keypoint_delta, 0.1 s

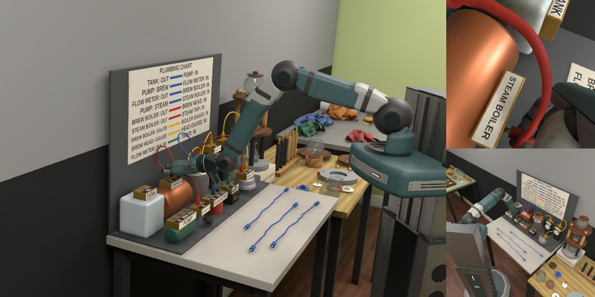R -153 617 1832, -50 36 79, -86 -9 -50, 0, tips 16 36 105, 18 58 108, 7 45 63. Base. Camera 777, 2 27 96, 100 -6 0

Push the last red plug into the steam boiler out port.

R501509500498499499506502503t504518490i504481488m500501499 B500500500
